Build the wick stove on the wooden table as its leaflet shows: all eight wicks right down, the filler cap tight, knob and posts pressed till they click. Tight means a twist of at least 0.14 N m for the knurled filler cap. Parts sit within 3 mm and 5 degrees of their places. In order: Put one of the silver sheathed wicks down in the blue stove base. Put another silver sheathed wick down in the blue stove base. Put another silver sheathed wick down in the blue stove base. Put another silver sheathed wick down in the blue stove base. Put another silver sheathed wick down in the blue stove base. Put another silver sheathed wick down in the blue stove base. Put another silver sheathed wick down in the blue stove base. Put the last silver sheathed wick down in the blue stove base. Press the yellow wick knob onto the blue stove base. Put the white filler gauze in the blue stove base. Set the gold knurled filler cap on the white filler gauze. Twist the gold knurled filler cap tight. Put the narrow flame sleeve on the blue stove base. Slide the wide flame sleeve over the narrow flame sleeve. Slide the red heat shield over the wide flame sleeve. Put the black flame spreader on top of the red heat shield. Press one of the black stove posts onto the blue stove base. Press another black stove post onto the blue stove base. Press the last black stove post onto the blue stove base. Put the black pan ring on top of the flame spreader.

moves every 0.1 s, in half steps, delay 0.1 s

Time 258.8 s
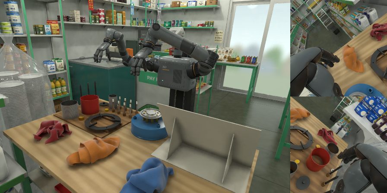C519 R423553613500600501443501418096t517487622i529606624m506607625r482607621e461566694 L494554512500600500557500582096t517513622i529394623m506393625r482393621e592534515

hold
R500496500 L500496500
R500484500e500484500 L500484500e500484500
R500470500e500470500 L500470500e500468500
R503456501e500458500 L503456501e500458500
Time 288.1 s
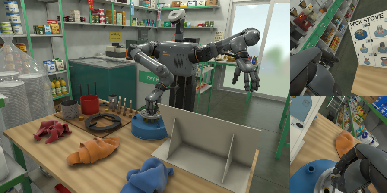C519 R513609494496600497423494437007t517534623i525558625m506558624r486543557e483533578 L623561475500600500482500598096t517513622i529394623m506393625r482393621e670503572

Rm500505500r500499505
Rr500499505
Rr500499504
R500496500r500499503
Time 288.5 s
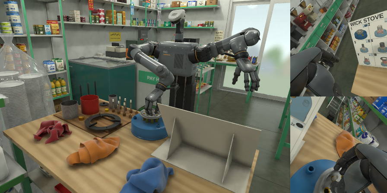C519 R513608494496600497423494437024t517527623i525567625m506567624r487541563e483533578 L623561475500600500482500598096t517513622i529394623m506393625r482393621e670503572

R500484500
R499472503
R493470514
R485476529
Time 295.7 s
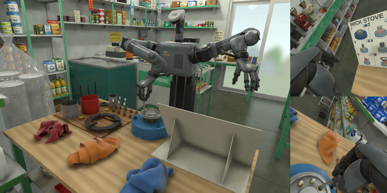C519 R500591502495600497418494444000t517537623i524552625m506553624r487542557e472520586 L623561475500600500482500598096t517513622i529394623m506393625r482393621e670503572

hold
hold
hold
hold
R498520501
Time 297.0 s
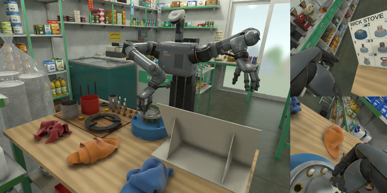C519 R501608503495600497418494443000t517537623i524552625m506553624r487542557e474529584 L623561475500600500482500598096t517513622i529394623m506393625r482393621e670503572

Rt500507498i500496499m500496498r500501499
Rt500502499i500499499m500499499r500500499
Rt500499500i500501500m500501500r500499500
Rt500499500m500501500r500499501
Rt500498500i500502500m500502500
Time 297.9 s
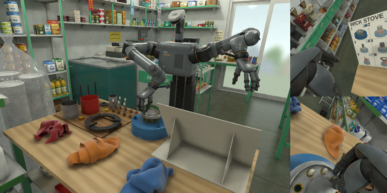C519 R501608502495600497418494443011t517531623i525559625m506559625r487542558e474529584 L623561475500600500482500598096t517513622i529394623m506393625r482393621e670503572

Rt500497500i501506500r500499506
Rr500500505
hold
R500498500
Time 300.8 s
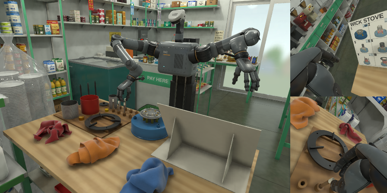C519 R467610549500600500416500445016t517530623i525563625m506563625r487540566e446519628 L623561475500600500482500598096t517513622i529394623m506393625r482393621e670503572

R500530500t500503500i499495500m500495500
R500522500t500503501i499494500m500495500
R500512500t500503501i499494500m500495500
Rt500504500i499495500m500495500
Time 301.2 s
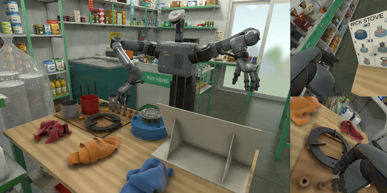C519 R466616549500600500416500446006t517534623i524557625m506557625r487540566e445522626 L623561475500600500482500598096t517513622i529394623m506393625r482393621e670503572

Rt500506500m500496500
Rt500505498i500497499m500499499
Rt501509497i500496498m500497498r500500498
R500498500t501512495i500494497m500495496r500500497
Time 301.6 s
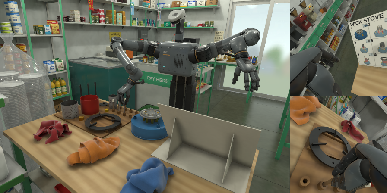C519 R466616549500600500416500446001t517536624i524553625m506554626r487540566e445523626 L623561475500600500482500598096t517513622i529394623m506393625r482393621e670503572

R500482500
R500462500i500494498m500493497r500500497
R502442499t501511497r500500497
R506428495
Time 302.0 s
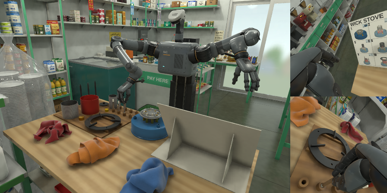C519 R466612549500600500416500446000t517537623i524552624m506554624r487541563e445521627 L623561475500600500482500598096t517513622i529394623m506393625r482393621e670503572

R520422482500502500500r500500497
R537424465501504502500
R553436448501504502500
R566448438r500501498
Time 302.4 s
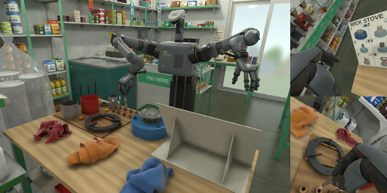C519 R471596545499600499415499447000t517537624i524552625m506554625r487541560e447514627 L623561475500600500482500598096t517513622i529394623m506393625r482393621e670503572

R572462433499502503500
R576470431499504503500e544490411
R576478431498504501500r500501499
R577484428498502501500
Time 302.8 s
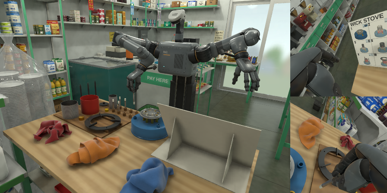C519 R486587530498600499414498449000t517537624i524552625m506554625r487542558e455512608 L623561475500600500482500598096t517513622i529394623m506393625r482393621e670503572

R577488428498502501500
R575490429496504502500
R576492431
R573494434499502503500
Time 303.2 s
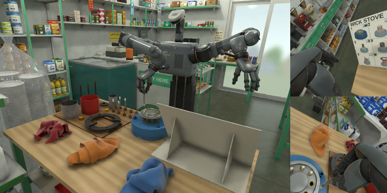C519 R503584514497600498413496451000t517537624i524552625m506554625r486542557e469513591 L623561475500600500482500598096t517513622i529394623m506393625r482393621e670503572

R565498441499502503500
R554506450496502502500
R537512465
R521514479
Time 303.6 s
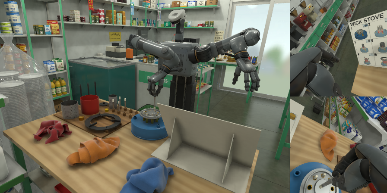C519 R517584501495600498412495453000t517537624i524552625m506554625r486542557e485516579 L624561475500600500482500598096t517513622i529394623m506393625r482393621e670503572

R507510492
hold
hold
hold
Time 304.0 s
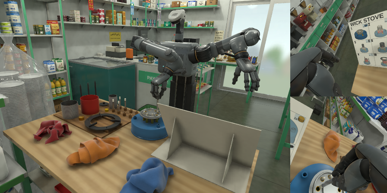C519 R520586498495600497412494453000t517537624i524552625m506554625r486542557e489518577 L623561475500600500482500598096t517513622i529394623m506393625r482393621e670503572

R500500500
R500504500
R502508499
R502512499
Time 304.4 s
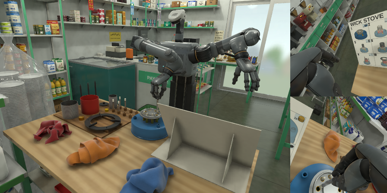C519 R520586498495600497412494453000t517537624i524552625m506554625r486542557e489518577 L623561475500600500482500598096t517513622i529394623m506393625r482393621e670503572

R501512502
R501510502
R498510501
R496510500
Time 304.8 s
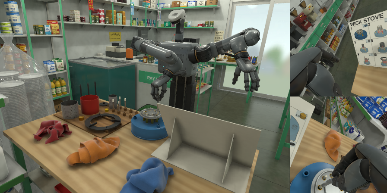C519 R521589498495600497412494453000t517537624i524552625m506554625r486542557e489519577 L623561475500600500482500598096t517513622i529394623m506393625r482393621e670503572

R494510501
R494510501
R496508502
R500508500
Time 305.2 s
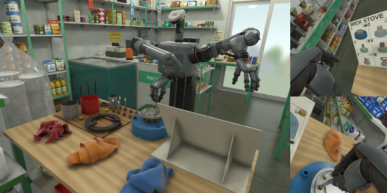C519 R519591498495600497412494453000t517537624i524552625m506554625r486542557e489520577 L623561475500600500482500598096t517513622i529394623m506393625r482393621e670503572

R502508499i500496499m500492496r500501499
R503506501
hold
hold
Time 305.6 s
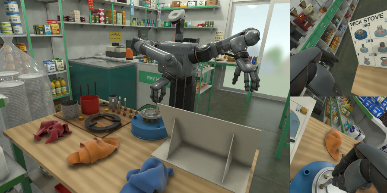C519 R520592498495600497412494453000t517537624i524552625m506553625r486543556e489521576 L623561475500600500482500598096t517513622i529394623m506393625r482393621e670503572

R500520500
R502544499
R502558499
R502560499
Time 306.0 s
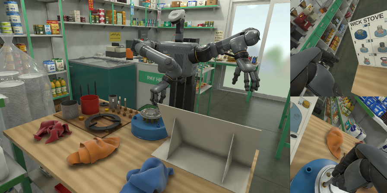C519 R520599498495600497412494453000t517537624i524552625m506553625r486543556e490524576 L623561475500600500482500598096t517513622i529394623m506393625r482393621e670503572

R500548500
R503530501
R501514502500502500500
R500504500
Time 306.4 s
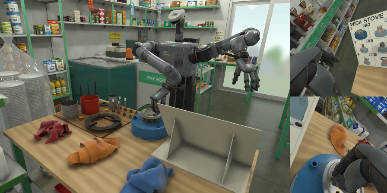C519 R520608498495600497412494453000t517537624i524552625m506553625r486543556e492529575 L623561475500600500482500598096t517513622i529394623m506393625r482393621e670503572

hold
hold
Rt501508498m500494497
Rt500503499i500499499m500498499
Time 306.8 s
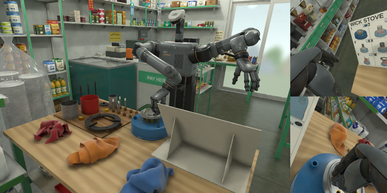C519 R520608497495600497412494454000t517537624i524552625m506553625r486543556e492530574 L623561475500600500482500598096t517513622i529394623m506393625r482393621e670503572

Rt500499500i500501500m500501500
Rt500499500i500502500
Rt500498500i500502500m500502500
Rt500498500i500503500m500502500
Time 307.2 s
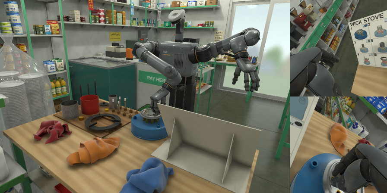C519 R520608497495600497412494453002t517535624i524553625m506555625r486543556e492530574 L623561475500600500482500598096t517513622i529394623m506393625r482393621e670503572

Rt500495500i501508500m500507500r500499502
Rt500490500i501516500m500513499r500498505
Rt500492500i501513500r500497506
Rt500496500i501507500m500506500r500498507
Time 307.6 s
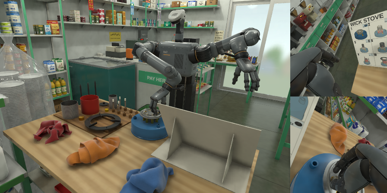C519 R520608497495600497412494453019t517528624i525564625m506565625r487542559e492530574 L623561475500600500482500598096t517513622i529394623m506393625r482393621e670503572

Ri500501500m500501500r500499505
Ri500499500m500499500r500500504
R500498500
R500484500
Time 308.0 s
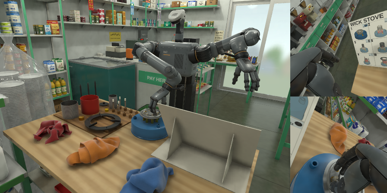C519 R520608497495600497412494453025t517526624i525568625m506568624r487540566e492530574 L623561475500600500482500598096t517513622i529394623m506393625r482393621e670503572

R497470504
R489470514
R480478527
R468486544
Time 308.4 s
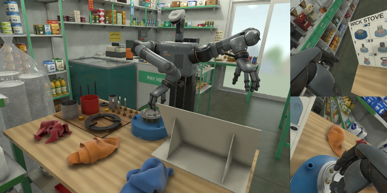C519 R519603499495600497412494454024t517526624i525568625m506567624r487540566e490526575 L623561475500600500482500598096t517513622i529394623m506393625r482393621e670503572

R457492558502500499500
R447498570
R439502577501502497500
R437506583e427490557
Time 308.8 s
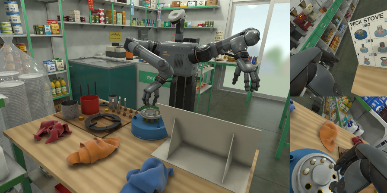C519 R509602513495600497412495453024t517526624i525567625m506567624r487540566e477521582 L623561475500600500482500598096t517513622i529394623m506393625r482393621e670503572

R437508583
R439510582504500498500
R439510582
R439510582504502498500
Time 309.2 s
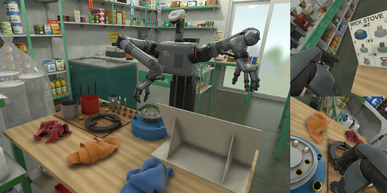C519 R495603531497600498411497454024t517526624i525567625m506567624r487540566e462518596 L623561475500600500482500598096t517513622i529394623m506393625r482393621e670503572

R438510580
R438510580
R439512582502502499500
R439510582
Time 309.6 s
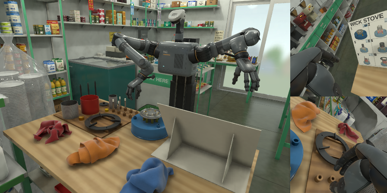C519 R482606549498600499411498455024t517526624i525567625m506567624r487540566e451515613 L623561475500600500482500598096t517513622i529394623m506393625r482393621e670503572

R442510578501500497500
R449508566
R458506555502502499500
R469506541
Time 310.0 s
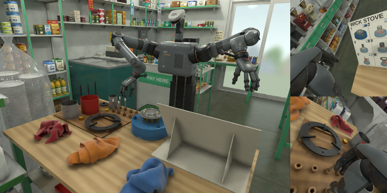C519 R470608566500600499411499455024t517526624i525567625m506567624r487540566e446514635 L623561475500600500482500598096t517513622i529394623m506393625r482393621e670503572

R480504527
R489502514
hold
hold
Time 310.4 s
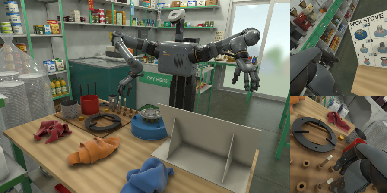C519 R466609571500600500410500455024t517526624i525567625m506567624r487540566e445513644 L623561475500600500482500598096t517513622i529394623m506393625r482393621e670503572

hold
R500512500t500506500i499494500m500495500
R502526499
R502532499t500506500i499494500m500495500
R500530500t500506500i499494500m500495500
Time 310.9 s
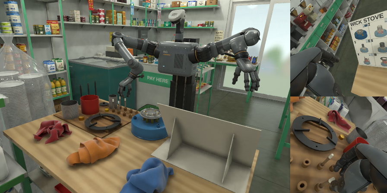C519 R466611571500600500410500456017t517530624i525563625m506564624r487540566e445515642 L623561475500600500482500598096t517513622i529394623m506393625r482393621e670503572

R500522500t500505500i499494500m500495500
R500512500t500506500i499494500m500495500
Rt500506499i499493499m500495500
Rt500506499m500495500
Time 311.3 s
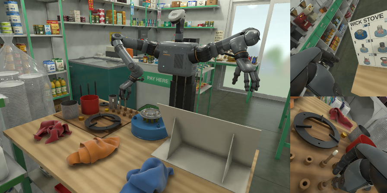C519 R466616571500600500410500456004t517536624i524557625m506558625r487540566e444517639 L623561475500600500482500598096t517513622i529394623m506393625r482393621e670503572

R500500500t500504499i500498499m500499499
Rt501508497i500498499m500498498r500500498
R500498500t502512496i500496498m500496497r500500497
R500484500m500494497
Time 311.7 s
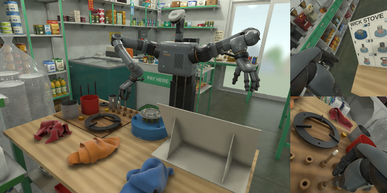C519 R466616571500600500410500456000t517539624i524554625m506557625r487540566e444517639 L623561475500600500482500598096t517513622i529394623m506393625r482393621e670503572

R500466500i500495498r500500497e503476516
R502450499r500500497
R506440493
R515438475500502500500m500493497r500500497
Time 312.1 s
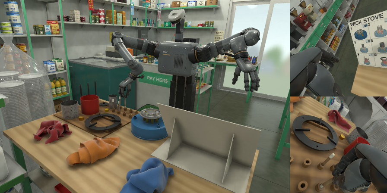C519 R466610570500600500410500456000t517540623i524553624m506557624r487540562e445513642 L623561475500600500482500598096t517513622i529394623m506393625r482393621e670503572

R528442456501504502500
R539450437501506502500
R546456423501506502500t501510497r500501498
R550464419499506503500e525486404
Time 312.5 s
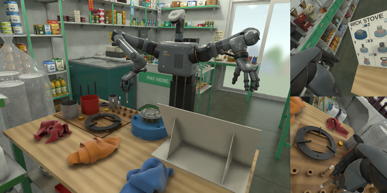C519 R472597562499600500409499458000t517540623i524553624m506557624r487540559e447509635 L623561475500600500482500598096t517513622i529394623m506393625r482393621e670503572

R552468418499506503500
R552472418498506501500r500501499
R552476418498506501500
R553478415498508501500
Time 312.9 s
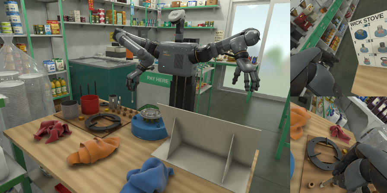C519 R483590543497600500407497463000t517540624i524553624m506557624r487542558e454507614 L623561475500600500482500598096t517513622i529394623m506393625r482393621e670503572

R553480415499508503500
R552482418499506503500
R551484421496504502500
R544492430496504502500
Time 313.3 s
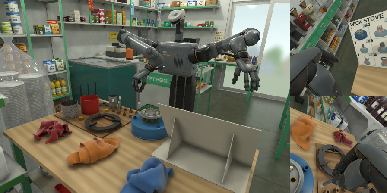C519 R494585524496600500405496468000t517540624i524553624m506557624r487542557e465509596 L623561475500600500482500598096t517513622i529394623m506393625r482393621e670503572

R535498444498504501500
R524506462498504501500
R513512476
R506510488
